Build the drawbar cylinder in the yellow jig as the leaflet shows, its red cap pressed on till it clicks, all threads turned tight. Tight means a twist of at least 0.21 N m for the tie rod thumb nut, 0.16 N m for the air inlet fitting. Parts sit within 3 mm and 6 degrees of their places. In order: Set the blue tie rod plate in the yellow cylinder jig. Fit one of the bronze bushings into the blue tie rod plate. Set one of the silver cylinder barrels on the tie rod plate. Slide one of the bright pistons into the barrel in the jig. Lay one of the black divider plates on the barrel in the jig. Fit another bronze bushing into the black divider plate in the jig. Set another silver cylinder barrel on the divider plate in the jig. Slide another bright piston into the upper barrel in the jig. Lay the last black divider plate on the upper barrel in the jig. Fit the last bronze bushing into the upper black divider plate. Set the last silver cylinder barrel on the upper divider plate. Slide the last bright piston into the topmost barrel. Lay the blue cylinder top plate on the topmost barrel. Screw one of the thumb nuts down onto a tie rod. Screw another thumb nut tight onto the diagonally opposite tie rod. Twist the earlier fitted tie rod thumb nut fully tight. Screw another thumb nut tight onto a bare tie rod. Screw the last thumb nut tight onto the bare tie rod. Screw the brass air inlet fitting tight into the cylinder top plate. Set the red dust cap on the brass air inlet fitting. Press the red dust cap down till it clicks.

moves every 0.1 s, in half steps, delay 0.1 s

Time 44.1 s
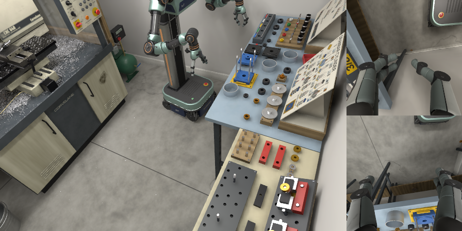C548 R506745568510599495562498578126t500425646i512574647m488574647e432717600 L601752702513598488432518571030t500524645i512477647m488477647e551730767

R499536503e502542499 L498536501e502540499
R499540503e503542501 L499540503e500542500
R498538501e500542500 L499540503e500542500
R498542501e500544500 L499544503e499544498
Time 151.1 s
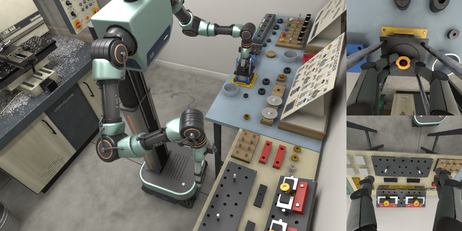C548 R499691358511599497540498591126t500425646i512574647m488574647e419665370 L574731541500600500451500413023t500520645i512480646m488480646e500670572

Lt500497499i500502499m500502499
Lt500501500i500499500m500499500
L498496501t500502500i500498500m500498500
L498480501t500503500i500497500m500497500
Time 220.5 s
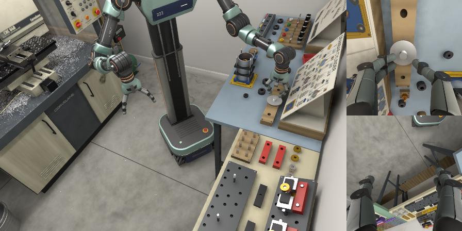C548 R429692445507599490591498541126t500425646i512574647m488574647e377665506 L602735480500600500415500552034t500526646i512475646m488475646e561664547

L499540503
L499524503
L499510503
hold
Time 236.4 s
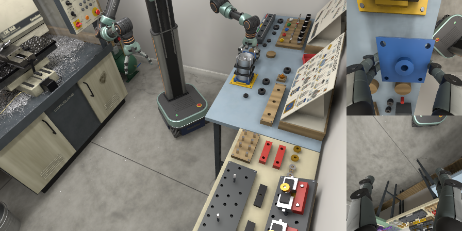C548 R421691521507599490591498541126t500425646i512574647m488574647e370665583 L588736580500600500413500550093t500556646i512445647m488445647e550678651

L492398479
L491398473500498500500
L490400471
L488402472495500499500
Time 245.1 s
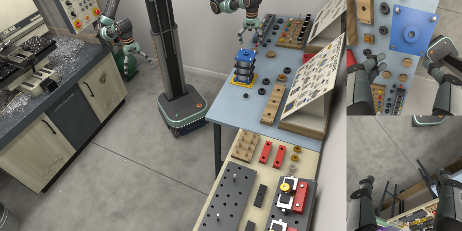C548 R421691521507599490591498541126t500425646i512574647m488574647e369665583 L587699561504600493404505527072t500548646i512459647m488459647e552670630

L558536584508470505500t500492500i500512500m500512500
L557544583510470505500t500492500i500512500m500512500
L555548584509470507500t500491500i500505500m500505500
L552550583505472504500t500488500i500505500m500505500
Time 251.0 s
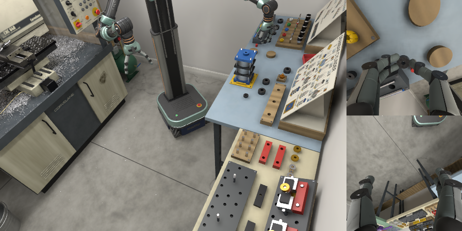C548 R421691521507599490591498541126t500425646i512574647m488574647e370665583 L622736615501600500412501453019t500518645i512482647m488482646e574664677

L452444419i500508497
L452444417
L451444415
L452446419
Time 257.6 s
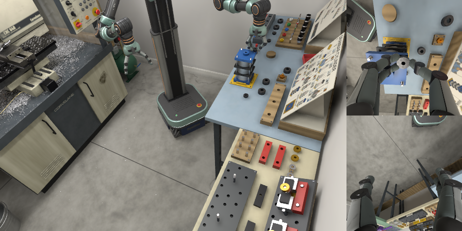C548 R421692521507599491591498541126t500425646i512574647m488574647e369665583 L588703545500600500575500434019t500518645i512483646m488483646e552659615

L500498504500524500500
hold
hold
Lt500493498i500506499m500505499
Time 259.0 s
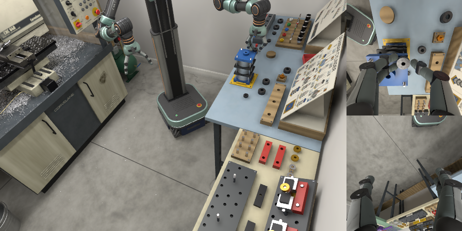C548 R421692521507599490591498541126t500425646i512574647m488574647e370665583 L588704545500600501593500462026t500522645i512479646m488479646e552659615

L500498504499384498500
L500498504498384501500t500501500
L500498504498386501500
L499498505500386500500m500499500
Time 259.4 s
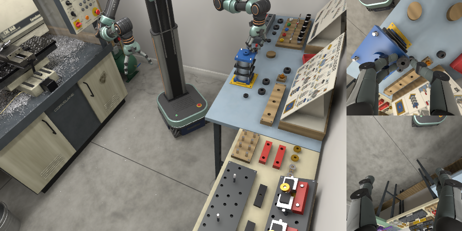C548 R421692521507599490591498541126t500425646i512574647m488574647e370665583 L588703546500600500585500553027t500523645i512479646m488479646e552659616

L498500504500388500500
L498498504500386500500i500499500
L498498504500386500500
L499498503500388500500
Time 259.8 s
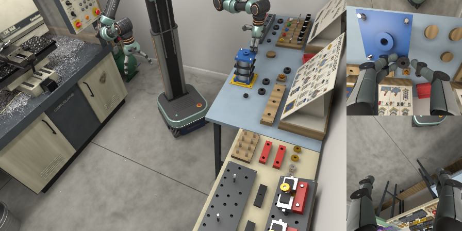C548 R421692521507599490591498541126t500425646i512574647m488574647e370665583 L588703546500600500528500596028t500523645i512478646m488478646e552660616

L499498503500386500500
L499498503500384500500
L497498502500386500500
L497498502500384500500
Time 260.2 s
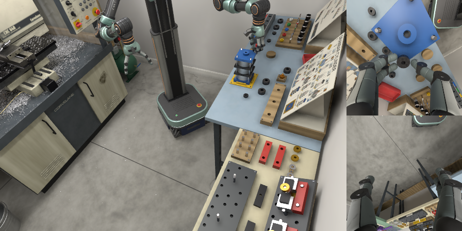C548 R421692521507599490591498541126t500425646i512574647m488574647e370665583 L587704546500600500439500579028t500523645i512478646m488478646e551660616

L498498501499386498500
L500498500499386498500
L499498503500386500500
L499498503498386501500
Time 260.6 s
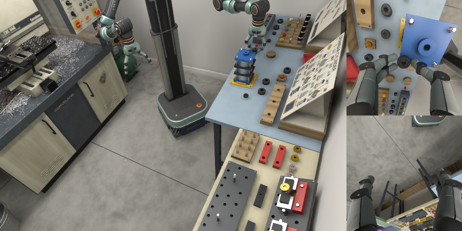C548 R421692521507599490591498541126t500425646i512574647m488574647e370665583 L587703546500600500402500518028t500523645i512478646m488478646e551660615

L501498502500386500500
L501498502500384500500
L500498500499386498500
L500498500499386498500
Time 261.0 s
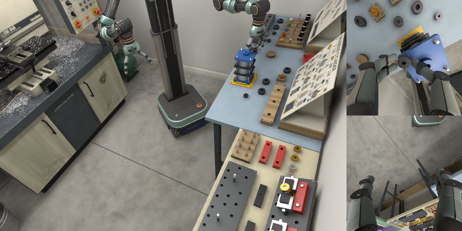C548 R421692521507599490591498541126t500425646i512574647m488574647e370665583 L587704545500600500421500439028t500523645i512478646m488478646e551659615

L501498502500386500500
L501498502500386500500
L502498503500388500500
L501498502500394500500
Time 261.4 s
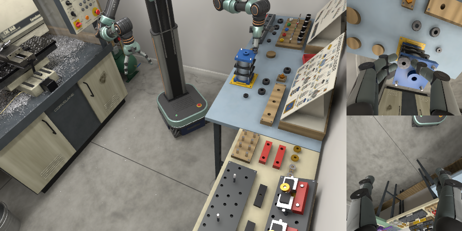C548 R421692521507599490591498541126t500425646i512574647m488574647e370665583 L587704545500600500501500400028t500523645i512478646m488478646e551659615

L502498503500430500500
hold
hold
hold
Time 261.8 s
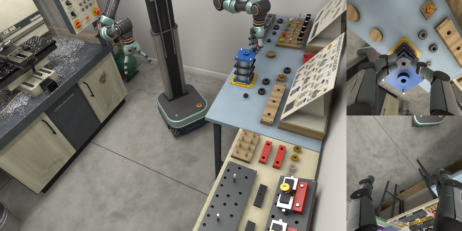C548 R421692521507599490591498541126t500425646i512574647m488574647e370665583 L588704545500600500522500402027t500523645i512478646m488478646e552659615

Lt500496500i500505500m500504500
hold
Lt500496500
Lt500497499m500501500
L499498503t500487495i500508497m500508497
Lt500478490i500516493m500516494
L499498503500524500500t500477489i500517493m500517493
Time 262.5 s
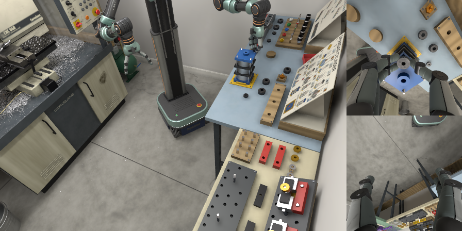C548 R421692521507599490591498541126t500425646i512574647m488574647e369665583 L588704545500600501522500402018t500518645i512483646m488482646e552659615

L498496504500568500500m500517494
L498496504498600501500t500479490
L498496504498612501500
L498496504500614500500
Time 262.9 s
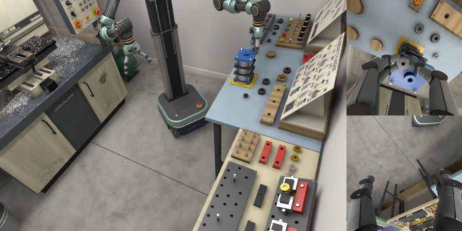C548 R421692521507599491591498541126t500425646i512574647m488574647e369665583 L587704545500600500460500408017t500518644i512484646m488483646e552659615

L498496504500616500500t500479491m500516494
L499496505500616500500
L499496505498612501500t500480491i500515494
L499496505498614501500m500515494
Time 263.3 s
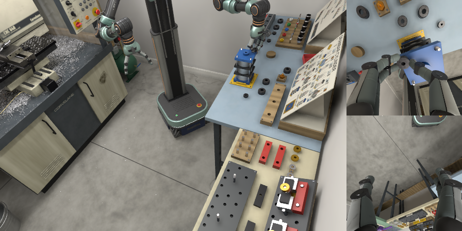C548 R421692521507599491591498541126t500425646i512574647m488574647e369665583 L587704545500600500405500469017t500518645i512484646m488483646e551659615

L499496505500612500500
L501496506500616500500t500481492i500514495m500514495
L501496506500614500500
L501496506500614500500
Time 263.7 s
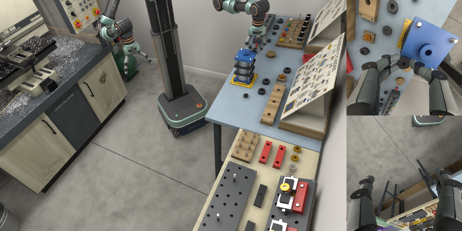C548 R421692521507599491591498541126t500425646i512574647m488574647e369665583 L587704545500600500408500539018t500518645i512483646m488483646e551660616

L503498505500616500500
L503498505500616500500t500482492i500514495
L502496503500616500500i500513495
L504498502500616500500t500483493m500513495
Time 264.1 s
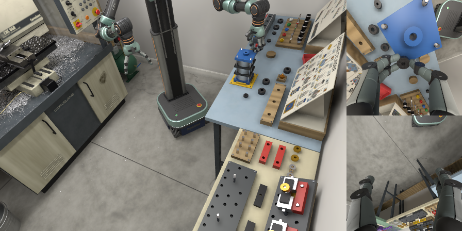C548 R421692521507599490591498541126t500425646i512574647m488574647e369665583 L587704546501600500478500597018t500518645i512483646m488482646e551660616

L504498502501614502500
L504496502500612500500
L504498502500616500500
L503498501500614500500i500513496
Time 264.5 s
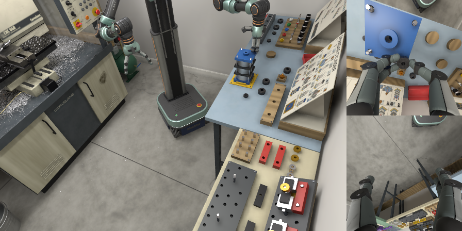C548 R421692521507599490591498541126t500425646i512574647m488574647e370665583 L587704546500600500558500581018t500518645i512483646m488482646e552660616

L503496501500612500500
L503496501500616500500
L500498500500616500500t500484493i500512495
L500498500500614500500
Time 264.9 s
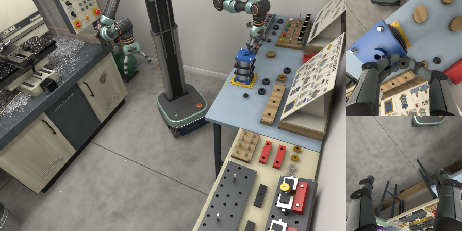C548 R421692521507599490591498541126t500425646i512574647m488574647e370665583 L588704546500600500599500512018t500518645i512483646m488482646e552659615

L500496500500614500500t500485494i500512496m500512496
L500496500500612500500
L498498501500614500500
L498498501500588500500
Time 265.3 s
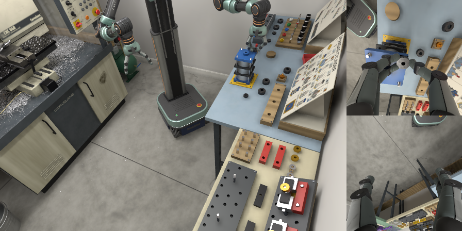C548 R421692521507599490591498541126t500425646i512574647m488574647e370665583 L588704545500600500576500435018t500518645i512483646m488482646e552659615

L498498501500546500500
hold
Li500511496
Lt500486494
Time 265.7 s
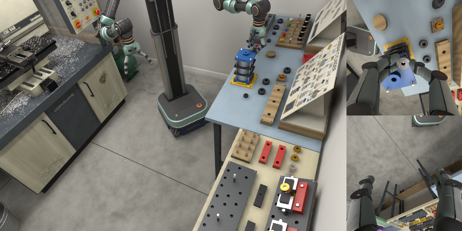C548 R421692521507599490591498541126t500425646i512574647m488574647e370665583 L588704545500600500562500421019t500519645i512482646m488482646e552659615

Lt500493497i500506498m500506498
Lt500500501i500501500m500501500
Lt500501500i500499500m500499500
Lt500502500i500497500m500497500
L499498503t500502499
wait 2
Lm500501500
L500498504500476500500i500499500m500501500
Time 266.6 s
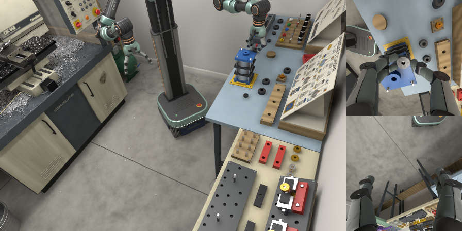C548 R421692521507599490591498541126t500425646i512574647m488574647e370665583 L588704545500600500561500421025t500521645i512480646m488479646e552659615

L502498503500432500500t500501500m500499500
L502498503500398500500t500501501i500499500
L500498504499386498500t500501501i500499500
L500498504499384498500
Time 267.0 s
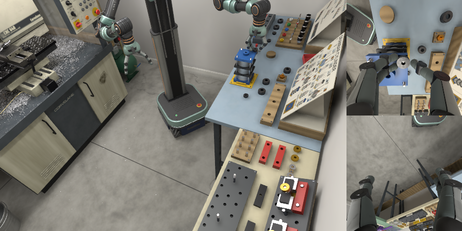C548 R421692521507599490591498541126t500425646i512574647m488574647e370665583 L588704545500600500593500463027t500522645i512479646m488478646e552659615

L500498504500386500500t500501500
L500498504498388501500
L499498505498384501500
L499498505500386500500
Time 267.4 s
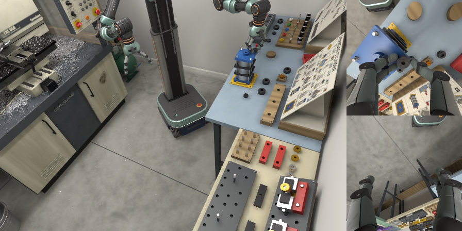C548 R421692521507599490591498541126t500425646i512574647m488574647e370665583 L588704546500600500584500554028t500523645i512478646m488478646e552660616

L500498504500386500500
L499498503500386500500
L498498504500386500500
L498498504500386500500
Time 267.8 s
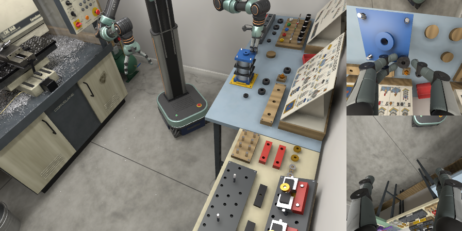C548 R421692521507599490591498541126t500425646i512574647m488574647e370665583 L587704546500600500516500599028t500523645i512478646m488478646e552660616

L498500504500388500500
L498500501500386500500
L498498501500388500500
L498496501499386498500
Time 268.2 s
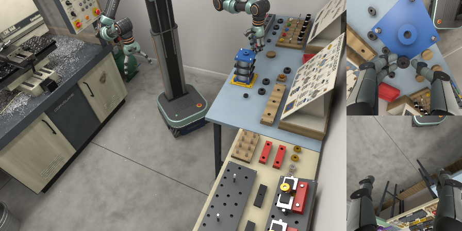C548 R421692521507599490591498541126t500425646i512574647m488574647e370665583 L587704546500600500439500579028t500523645i512478646m488478646e551660616

L498498501499386498500
L498500501500384500500
L499498503498384501500
L501498502498384501500
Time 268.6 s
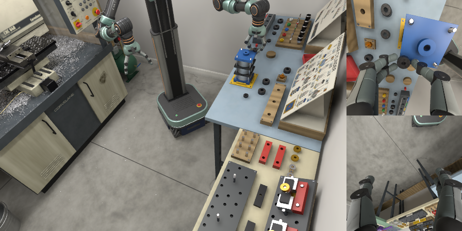C548 R421692521507599490591498541126t500425646i512574647m488574647e370665583 L587704545500600500401500517028t500523645i512478646m488478646e551660615

L501498502500388500500
L500498500500386500500
L500498500500386500500
L501498502500386500500
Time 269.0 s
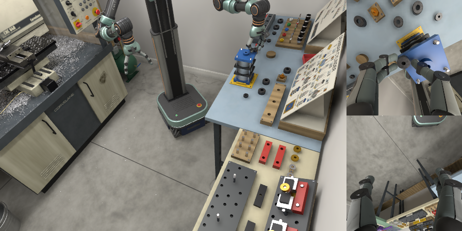C548 R421692521507599490591498541126t500425646i512574647m488574647e370665583 L587704545500600500429500430028t500523645i512478646m488478646e551659615

L502496503500388500500
L502498503500388500500
L502498503500388500500
L501498502500412500500
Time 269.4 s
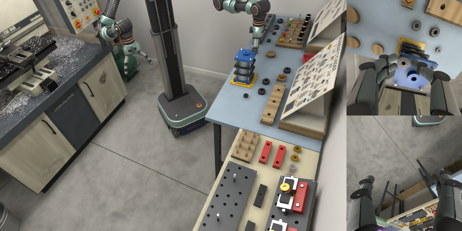C548 R421692521507599490591498541126t500425646i512574647m488574647e370665583 L587704545500600500503500400028t500523645i512478646m488478646e552659615

L501498502500456500500
L499498503500488500500
hold
hold
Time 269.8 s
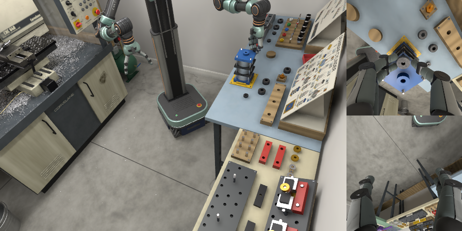C548 R421692521507599490591498541126t500425646i512574647m488574647e370665583 L587704545500600500523500403028t500523645i512478646m488478646e552659615

Lt500495500i500505500m500504500
hold
hold
Lt500495498i500504499m500503499
Lt500484493i500512495m500511496
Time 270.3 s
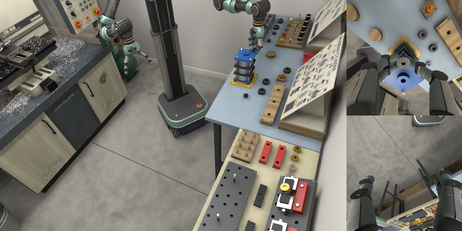C548 R421692521507599490591498541126t500425646i512574647m488574647e370665583 L587704545500600500522500403019t500519645i512482646m488482646e552659615

Lt500476488i500519492m500518493
L499498503500524500500t500478490i500517493m500516494
L499496503499568498500m500516494
L498496504499602498500i500517493
L498496504500612500500
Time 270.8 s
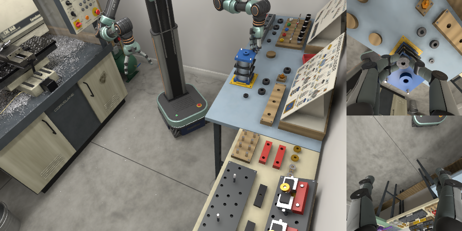C548 R421692521507599490591498541126t500425646i512574647m488574647e369665583 L587704545500600500481500402017t500518644i512483646m488483646e551659615

L498496504500616500500
L498496504500614500500
L500496504500616500500
L500496504500616500500
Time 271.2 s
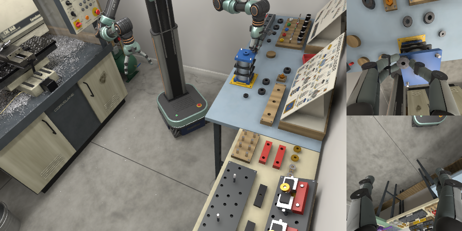C548 R421692521507599490591498541126t500425646i512574647m488574647e369665583 L587704545500600500414501449017t500518644i512483646m488483646e551660615

L500496504498614501500
L500496504498612501500
L500496504500616500500
L500496504500614500500
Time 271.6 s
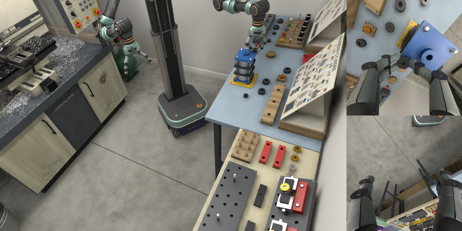C548 R421692521507599490591498541126t500425646i512574647m488574647e369665583 L587704545500600500402500519017t500518644i512483646m488483646e551660616

L500496504500614500500
L502496503500612500500
L502496503500614500500
L501496502500612500500
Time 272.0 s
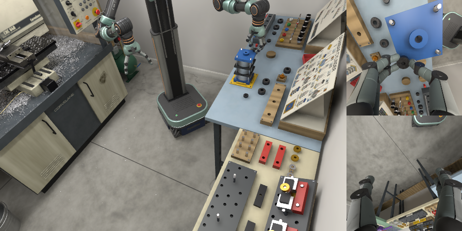C548 R421692521507599490591498541126t500425646i512574647m488574647e369665583 L587704546500600500449500586017t500518644i512483646m488483646e551660616

L501496502500616500500
L501496502500614500500
L501496502500614500500
L501496502500614500500
